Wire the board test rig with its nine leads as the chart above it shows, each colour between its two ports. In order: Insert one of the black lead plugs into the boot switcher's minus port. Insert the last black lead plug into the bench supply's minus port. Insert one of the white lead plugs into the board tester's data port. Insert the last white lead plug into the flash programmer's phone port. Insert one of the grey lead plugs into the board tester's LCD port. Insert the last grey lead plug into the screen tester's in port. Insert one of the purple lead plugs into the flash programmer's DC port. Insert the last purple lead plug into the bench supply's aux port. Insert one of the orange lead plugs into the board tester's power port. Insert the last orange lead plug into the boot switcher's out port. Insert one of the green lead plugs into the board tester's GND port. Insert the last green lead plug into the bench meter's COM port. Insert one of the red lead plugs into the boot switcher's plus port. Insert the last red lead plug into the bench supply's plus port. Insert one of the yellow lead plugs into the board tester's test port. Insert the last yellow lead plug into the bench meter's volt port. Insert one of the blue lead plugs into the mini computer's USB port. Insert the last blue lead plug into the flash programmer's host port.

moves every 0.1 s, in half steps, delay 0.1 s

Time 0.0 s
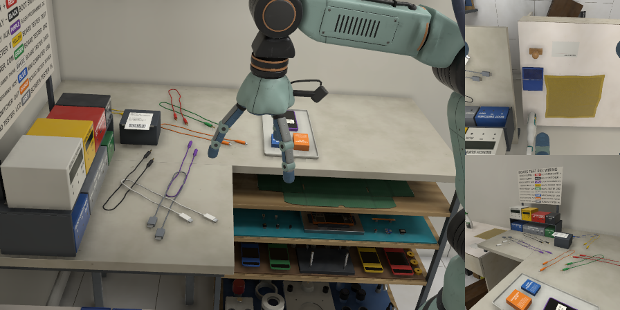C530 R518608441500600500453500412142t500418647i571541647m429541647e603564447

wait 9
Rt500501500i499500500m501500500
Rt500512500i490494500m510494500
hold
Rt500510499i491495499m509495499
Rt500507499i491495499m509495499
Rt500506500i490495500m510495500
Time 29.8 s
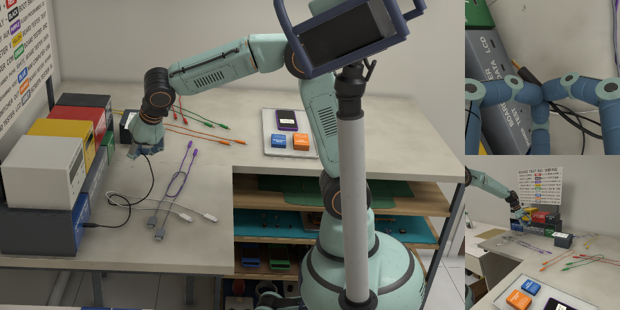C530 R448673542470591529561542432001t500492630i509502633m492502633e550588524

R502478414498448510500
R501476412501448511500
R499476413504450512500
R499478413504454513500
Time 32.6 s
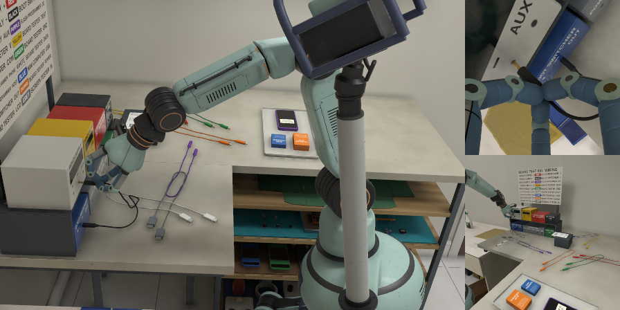C530 R432666496438579499579562502001t500492630i508503633m492502634e550588520

hold
hold
hold
R494500501t500512491i477489479m523489478
R487500500t500515488i474487473m526487472
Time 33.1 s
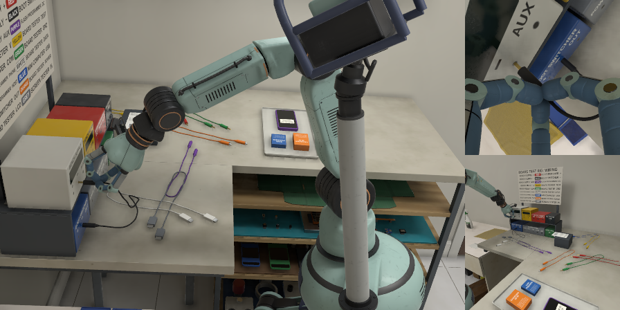C530 R432665496438579499579562503001t500492630i508503633m492502634e550588520

R484500499t500515488i473487472m527487471
R485502501t500515488m527486471
R485500501
R482500500t500515488
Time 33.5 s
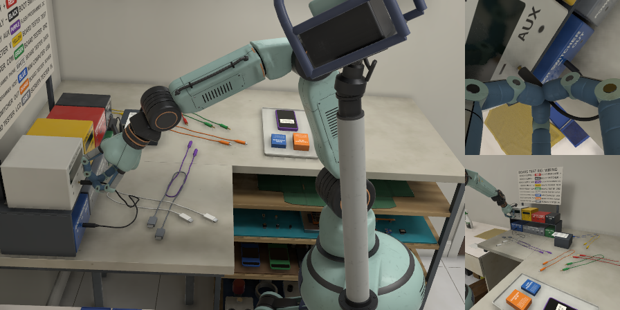C530 R430665496438579499579562502000t500494630i508503634m492503634e548589519

R478502500
R478502500t500515487i473485471
hold
Rm528485470
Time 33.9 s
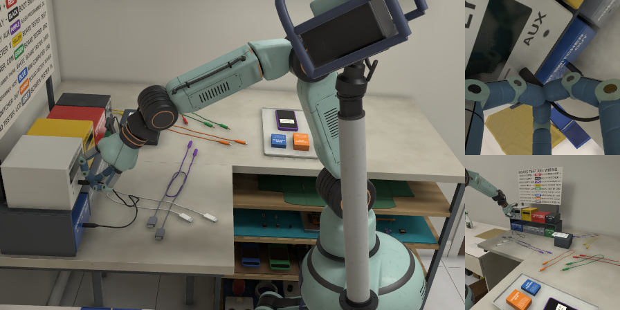C530 R429665496439579499579561502000t500495630i508504634m492504634e547589519

hold
hold
R491502500t500512489i475486474m526486474
R498502501t500503496i486492487m514492487
R500502500t500492501i501501496m499501496
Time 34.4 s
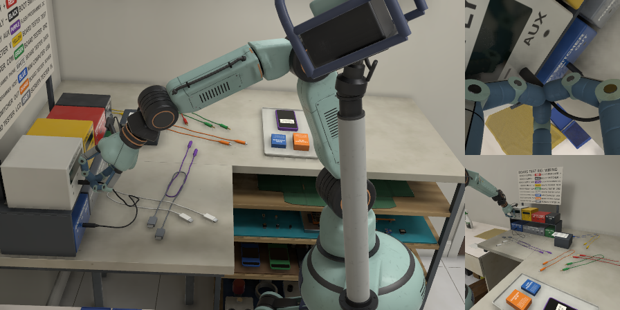C530 R429665496438579499579562502000t500494630i508504634m492503634e547589519

R498502501t500488503i507505499m493506499
R503500501t500488503i508507499m491507499
R510498502t500491503i507505501m492506501
R518492500t500498501i503502501m497502501
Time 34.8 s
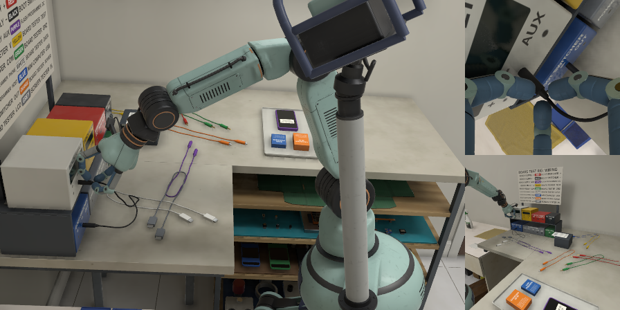C530 R430665496438578499578562502020t500481633i515509632m484509632e548589520

R527484500
R538476499m501499500
R543472501
R536476500
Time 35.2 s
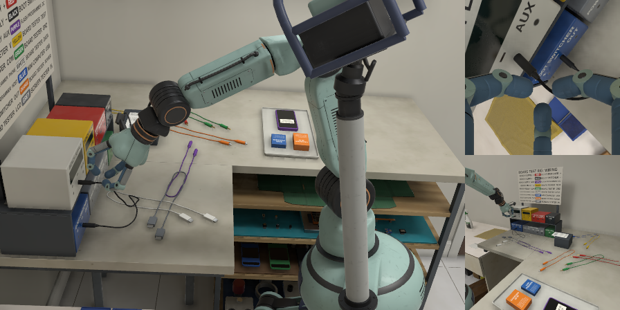C530 R437660496438578499578562503021t500482633i516509633m484509633e556586521

R527482500
R515492499
R504498500
R500500500
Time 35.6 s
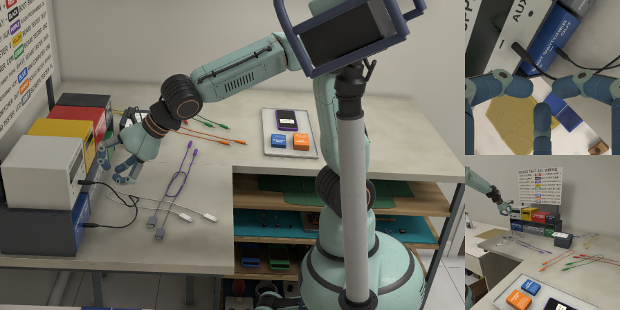C530 R441658496438578499578562502021t500482633i516509633m484509633e560585523

hold
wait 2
B498503500
B493509500
B488516500
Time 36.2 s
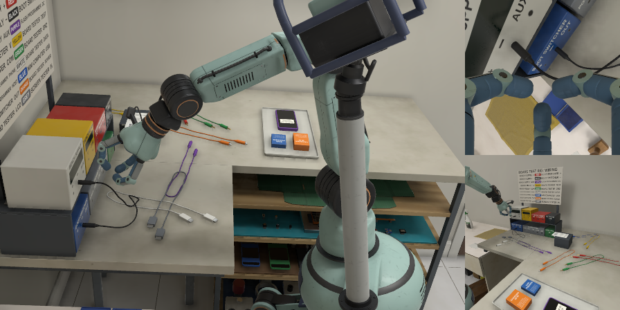C530 R441658495438579498579562502021t500482633i516509633m484509633e561585521

B485520500
B487518500
B492511500
hold
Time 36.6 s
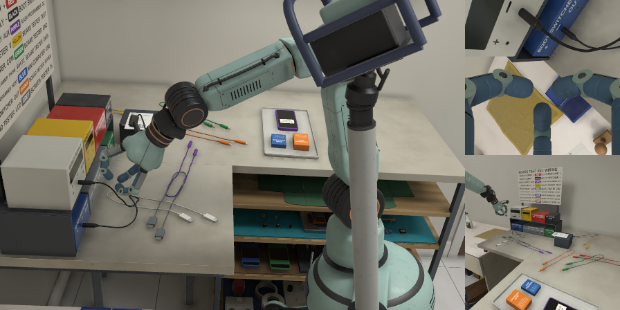C530 R445658485438579499578562503021t500482633i516509633m484509633e563585512

hold
hold
hold
hold
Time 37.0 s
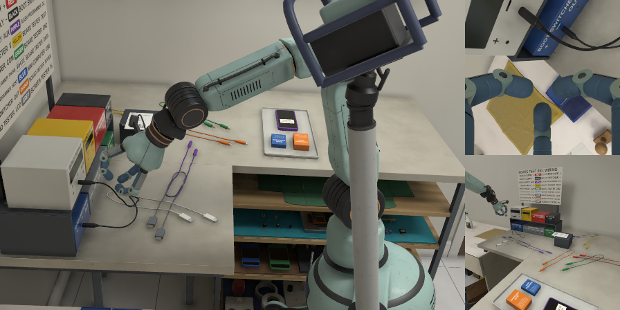C530 R444658486438579499579562503021t500482633i516509633m484509633e563585512

hold
R506506508494506496500t500499500i501500500m499501500
R513512518487512491500
R519516529479520484500
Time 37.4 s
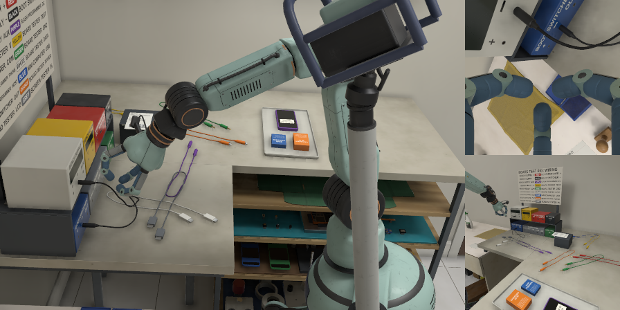C530 R446659488441580498580559496022t500481633i516509633m484510633e564585513

R524520535472528476500
R526522538467536470500
R526524538465542466500
R526524538466546463500
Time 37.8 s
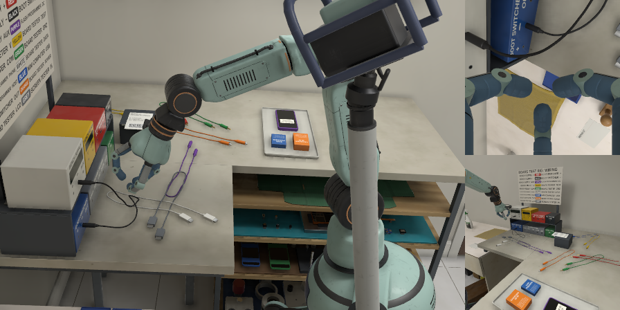C530 R452664496457590490585536461023t500481633i517509633m483510633e562585513

R525522537470546462500
R525522537473548460500
R522522536476548461500
R522522536478548460500
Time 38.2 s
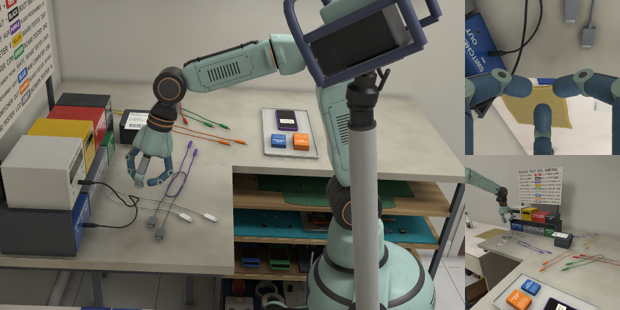C530 R458669503479596482570501428023t500481633i517509633m483510633e556587514

R522522536481548458500
R522524536484548454500
R524524535487548453500
R524524535492548453500
